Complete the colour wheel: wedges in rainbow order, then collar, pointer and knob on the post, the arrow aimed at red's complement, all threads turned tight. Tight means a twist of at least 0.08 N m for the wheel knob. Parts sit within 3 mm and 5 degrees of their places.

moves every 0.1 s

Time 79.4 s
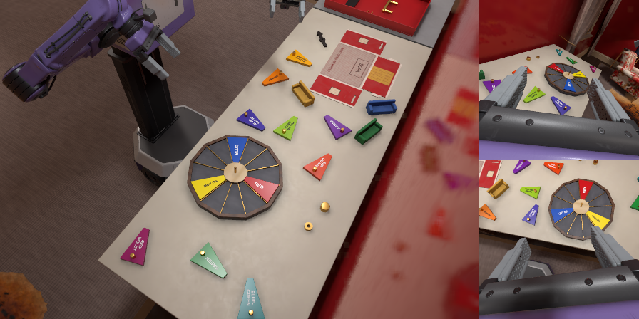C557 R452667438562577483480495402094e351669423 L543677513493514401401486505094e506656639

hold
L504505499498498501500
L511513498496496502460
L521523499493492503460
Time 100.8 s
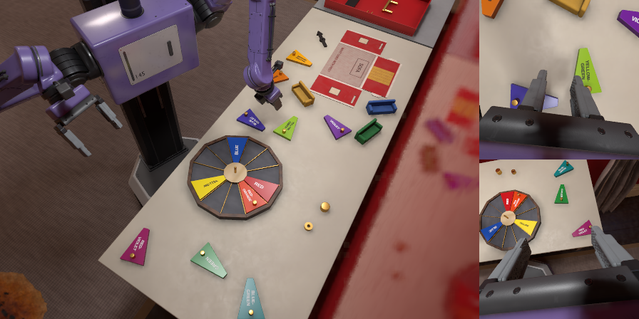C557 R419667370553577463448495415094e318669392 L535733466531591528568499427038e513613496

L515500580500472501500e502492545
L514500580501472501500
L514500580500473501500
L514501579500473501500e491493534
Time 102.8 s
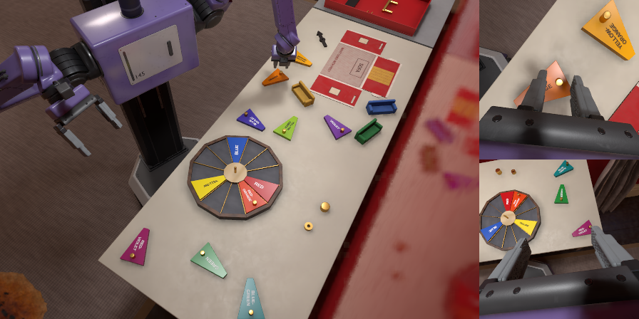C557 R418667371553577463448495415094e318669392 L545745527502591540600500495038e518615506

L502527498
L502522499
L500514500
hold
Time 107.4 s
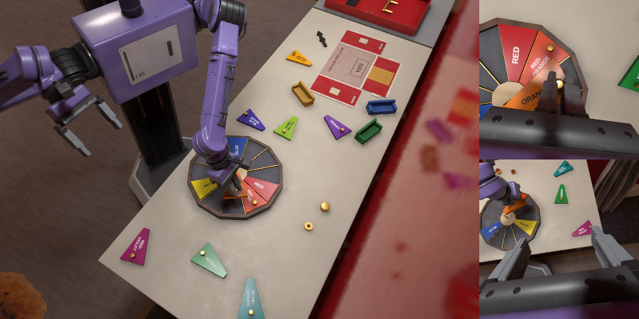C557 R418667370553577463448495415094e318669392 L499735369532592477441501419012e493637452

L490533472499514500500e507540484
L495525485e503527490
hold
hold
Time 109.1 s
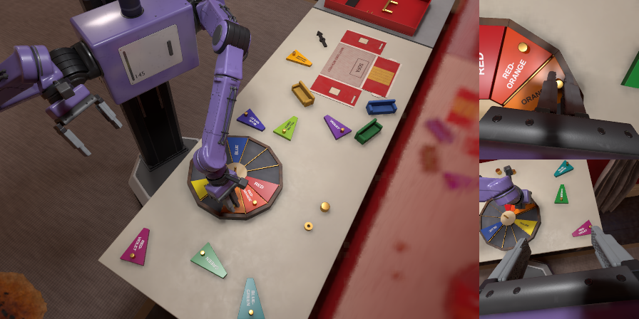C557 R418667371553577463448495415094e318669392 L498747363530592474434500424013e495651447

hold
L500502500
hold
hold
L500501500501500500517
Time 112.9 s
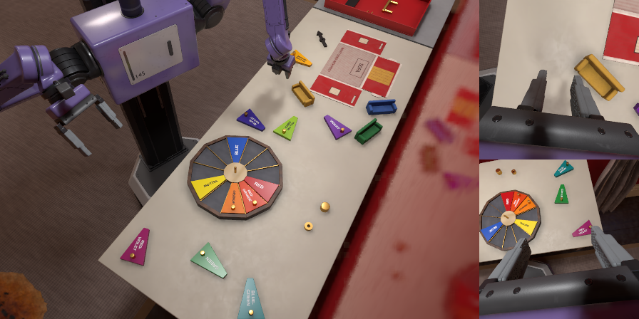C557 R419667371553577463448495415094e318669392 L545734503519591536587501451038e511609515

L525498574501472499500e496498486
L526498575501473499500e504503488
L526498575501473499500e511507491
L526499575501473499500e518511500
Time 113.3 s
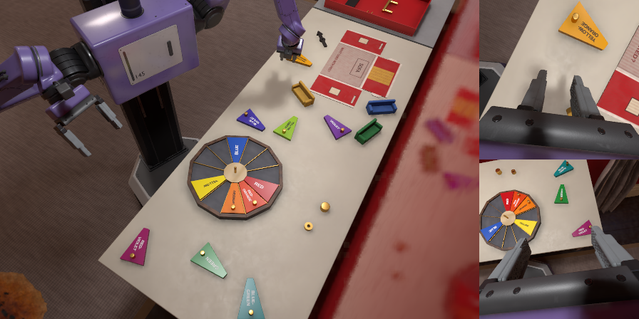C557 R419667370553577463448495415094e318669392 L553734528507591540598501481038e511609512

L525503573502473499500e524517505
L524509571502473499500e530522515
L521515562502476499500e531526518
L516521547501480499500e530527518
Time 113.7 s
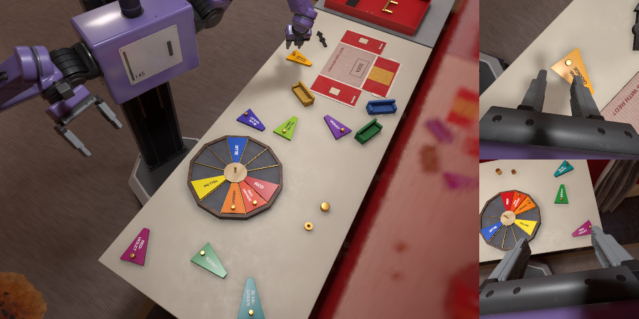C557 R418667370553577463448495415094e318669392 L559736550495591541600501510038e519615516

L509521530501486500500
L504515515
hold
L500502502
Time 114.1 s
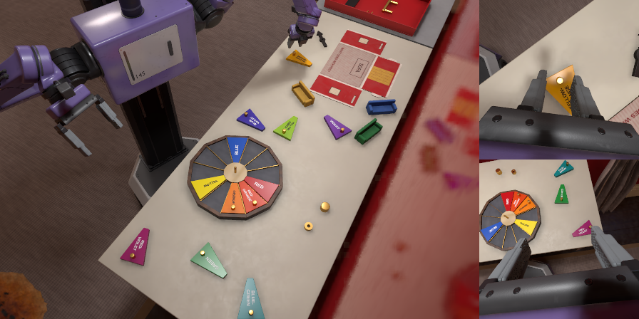C557 R419667371553577463448495415094e318669392 L562741557490591541598501521038e525620519

hold
L501500501500500499500
hold
hold
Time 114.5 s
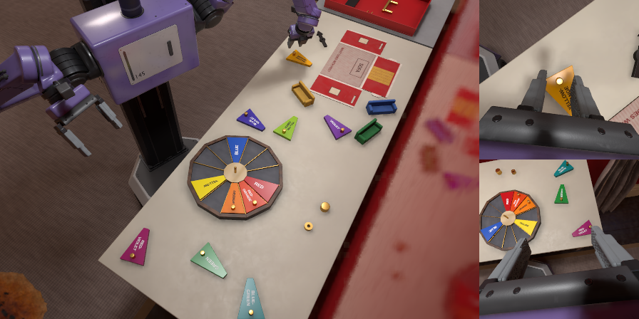C557 R419667371553577463448495415094e318669392 L562741558491591541598500522038e525620519

hold
L501507500
L503514500
L504524500
L505528500
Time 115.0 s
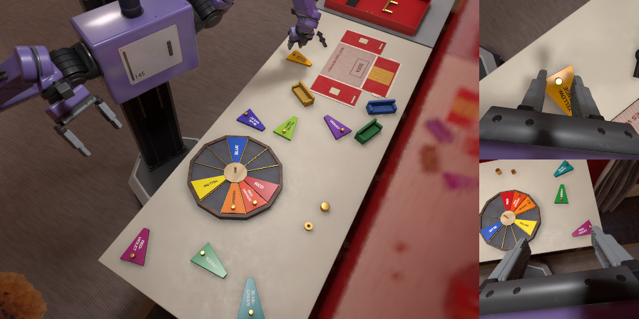C557 R418667371553577463448495415094e318669392 L562743558491591541598500522038e527623519

L503527500
L502521500
L500513500
L500507500
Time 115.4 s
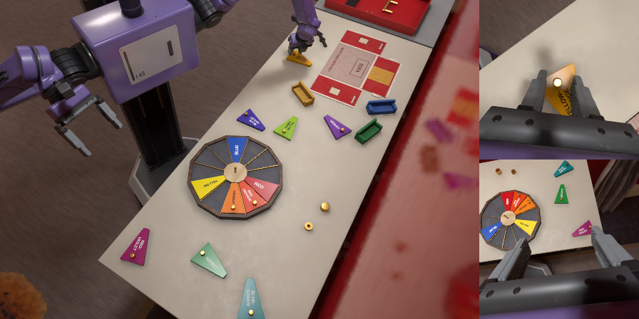C557 R419667371553577463448495415094e318669392 L563752558491591541598500522038e531628519

hold
L500501500500501500500
hold
L500500500500501500462
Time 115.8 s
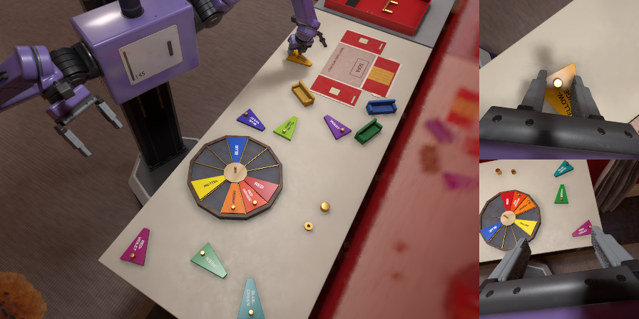C557 R419667371553577463448495415094e318669392 L563753558491591541598500521038e532629519

hold
hold
hold
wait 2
L501485497
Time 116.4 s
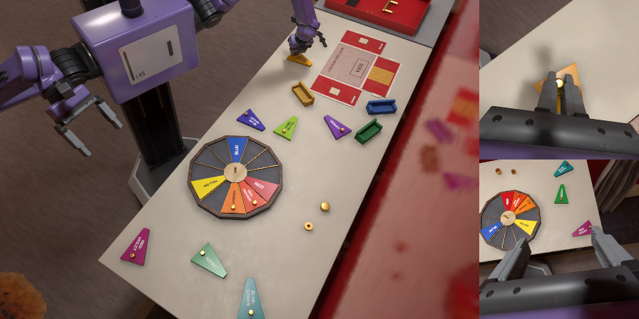C557 R419667371553577463448495415094e318669392 L563753558491591541598500521012e532629519

L503469492500501500500
L507451483500510500500
L509442473500521500500
L513446458500533500500
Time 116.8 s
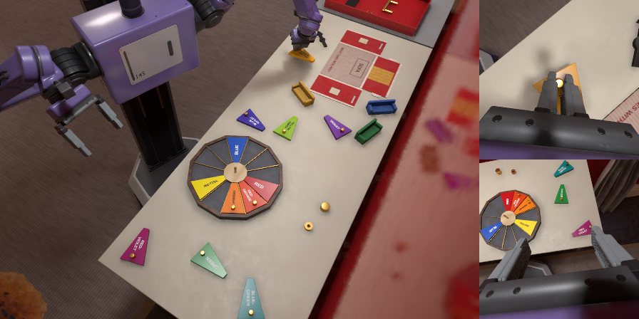C557 R419667371552577463448494415094e318669392 L565741554495591542599500513012e525620518

L516457445500540500500
L518474434500544500500
L518487427500545500500
L515495423500546500500e486491474
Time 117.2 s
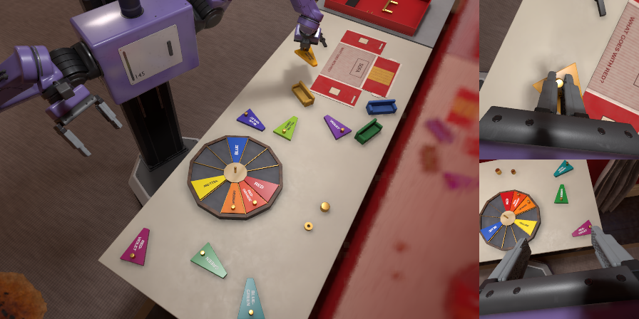C557 R418667371552577463448495415094e318669392 L571730536513591540595500470012e515612512

L511498421500545500500e488494474
L507499420500546500500e488495475
L503500419499546500500e489496478
L499501419499546500500
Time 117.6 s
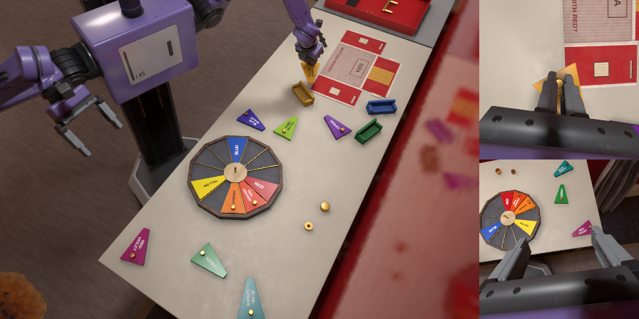C557 R419667370552577463448495415094e318669392 L574730511530590530570500429012e511610503

L496501419499546501500
L493501419499545501500
L489500419499545500500
L486500419499545500500
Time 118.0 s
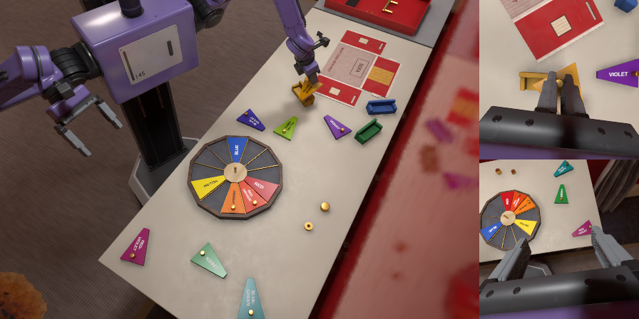C557 R419667371552577463448495415094e318669392 L573730487540591513529500404012e509609498

L482500420499546500500
L479500420499546500500
L476499421499546500500
L472499422499546500500e510506502
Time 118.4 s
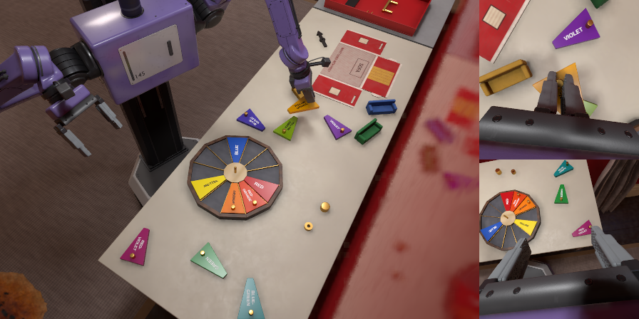C557 R419667370552577463448495415094e318669392 L567730462542591492481500402013e509610496

L469499424499546501500e517510506
L466500425499546501500e523514509
L463499427499546501500e529518511
L460499429499546500500e534523511
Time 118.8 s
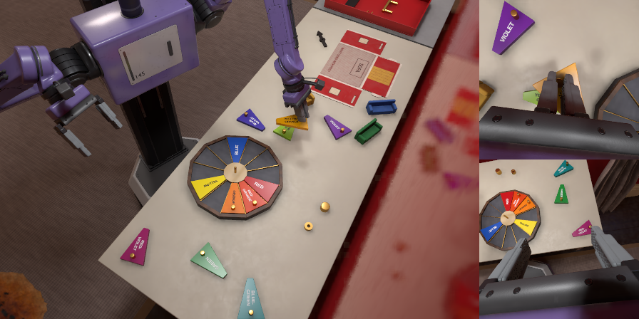C557 R418667370553577463448495415094e318669392 L558730439533591474437501423013e514613497

L457499431499546500500e536528508
L454499432499545500500e537533504
L452499434499545501500e535537498
L449499437499545501500e532540492
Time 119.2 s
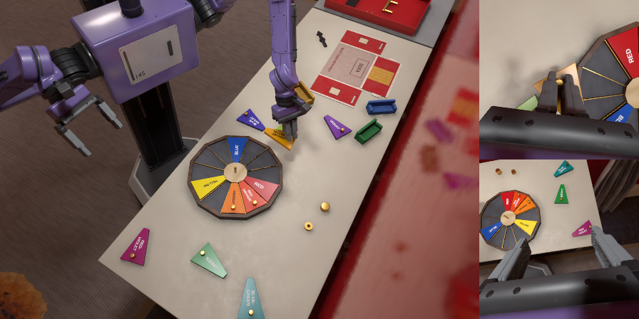C557 R419667371553577463448495415094e318669392 L544730417517591462408501461013e525622498

L447499440499546501500e527541485
L445499443499546501500e522541478
L443499445499546501500e516540471
L440499447499545502500e509539465
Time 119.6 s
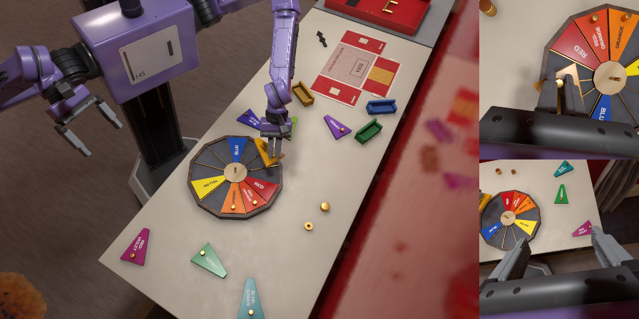C557 R419667371552577463448495415094e318669392 L530730401500591459400501503013e532634492

L438499450499545502500e502538459
L436499453499546501500e495536455
L435499456499546501500e487533452
L433502459499546501500
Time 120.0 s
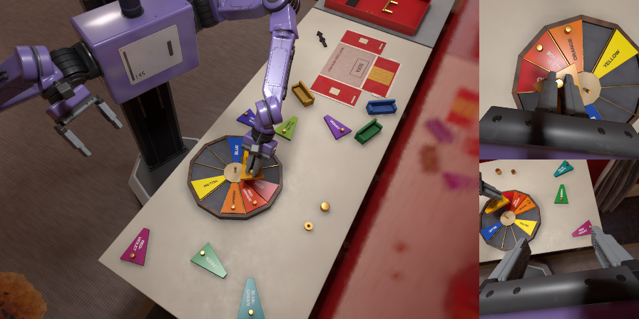C557 R419667370552577463448495415094e318669392 L509729384478591465416501555013e531644479

L432506462500545501500
L433514467500544501500
L438523472500541501500
L451531479499530501500
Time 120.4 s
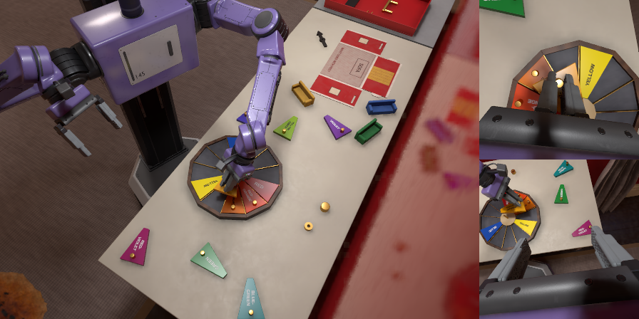C557 R419667370552577463448495415094e318669392 L489733372464591480451500587013e522655462

L466534486
L481527493
L492516497
hold
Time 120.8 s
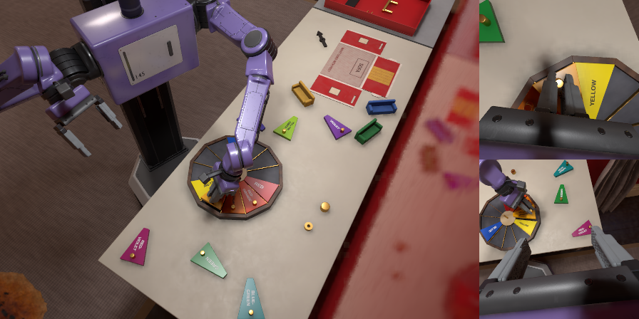C557 R419667370552577463448495415094e318669392 L480742369460591485464500593013e516664455

hold
hold
L499503500
L499506500501500500500
L499508500
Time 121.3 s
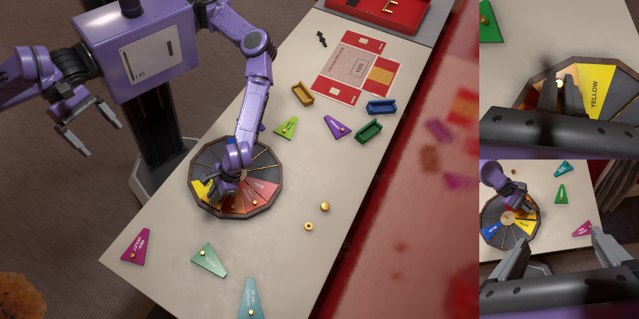C557 R419667370553577463448495415094e318669392 L480743368460591485464500593013e515664455

L499508500
L500507501
L500506501
L501506501
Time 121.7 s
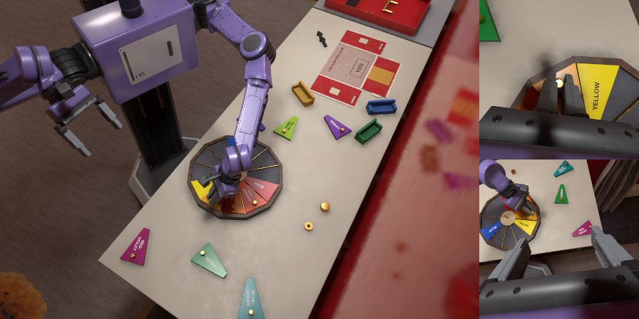C557 R419667370553577463448495415094e318669392 L480745368460591485464499593013e515666454

L501506501
L500506501
L500506501
hold
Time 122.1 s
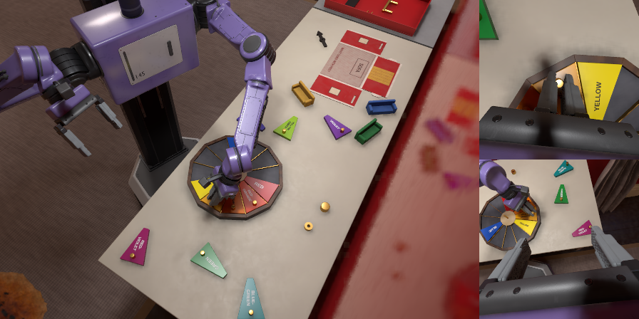C557 R419667370553577463448495415094e318669392 L480747369460591485464499593013e515667454

hold
hold
L500501500500500499517
hold
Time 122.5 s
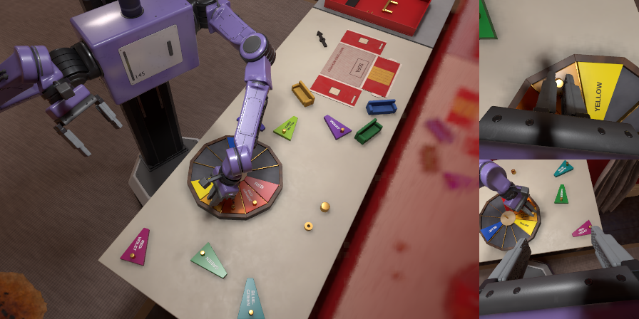C557 R419667371553577463448495415094e318669392 L480748369461591485464500593028e515667454

hold
hold
R501501499 L500498501
R506510492503502503500 L502488503
R514522483506504506460 L507476507500499500500
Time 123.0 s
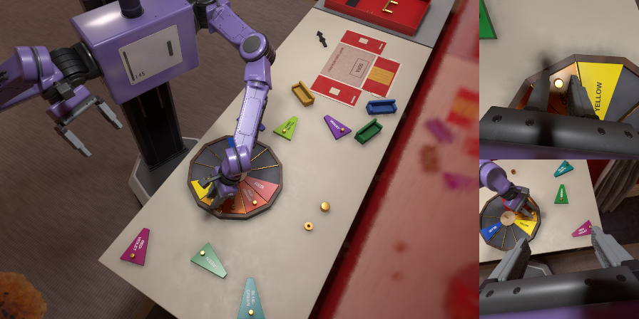C557 R419667370552577463448495415094e319669392 L480747369461591485464500593030e515667454

R524537474510507509460 L517464518500493500500e523468522
R532548468512508510460 L528460530500485500500e534457537
R538556467513510510500 L539467542500477500500e541454551
R541560467513511509500 L546478551500471500500e541458559
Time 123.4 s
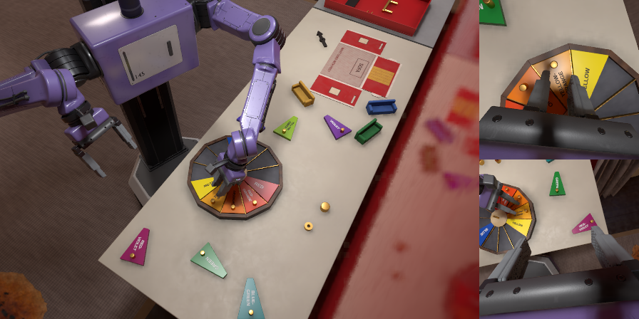C557 R427680361541586469442499419094e325659386 L486736376464591480453500589030e523656463

R544561468512512507500 L549489555500467501500e536463563
R545561467511513506471 L549495556501464501509e529467563
R546561466508514505500 L547498553501462501500e520468559
R546560465506515504500 L545499550501461501500e512468553
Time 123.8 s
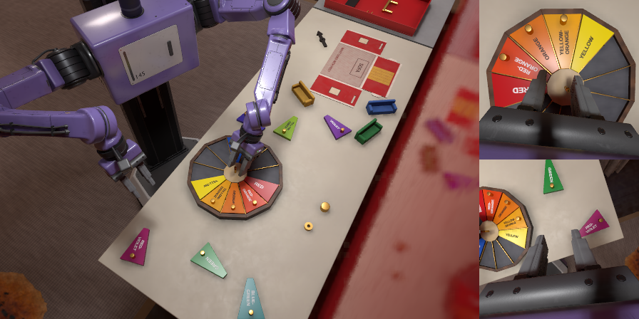C557 R441698352530592476431503428038e341650377 L501734393473591469425500566039e533645482

R546559465503515504500 L542500547501461500500
R546558464500515503500 L541500545501461500500
R546558463497514503500 L539501543501461500500
R546559463495513503500 L538500541500461500500
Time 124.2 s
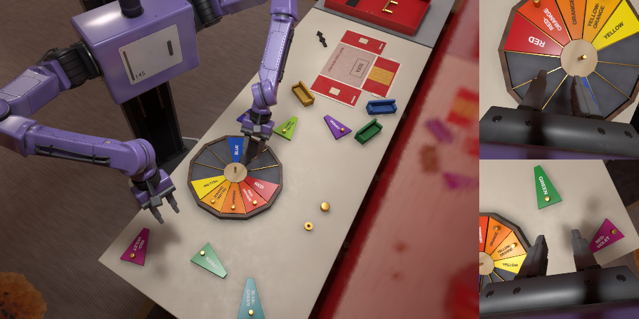C557 R453714342523594475422502438038e362650370 L512733405485591461407500536039e533635496

R546559464493512502500 L537500540500461500500e476461515
R546558466492511500500 L536500538501461500500e469459506
R542552470492510496500 L535500537501461500500e464460498
R535544476494509493500 L534500536501461499500
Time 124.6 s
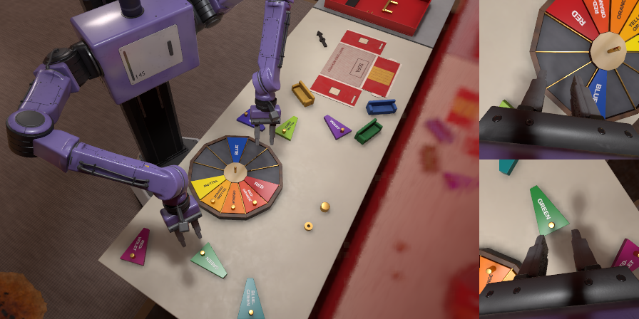C557 R469734330516592465414496450038e382657368 L524734419503591459400499490039e526623499

R523529484 L533500536501461499500
L532500535501461499500
R505505496 L531501535501461500500
L529502534501461500500
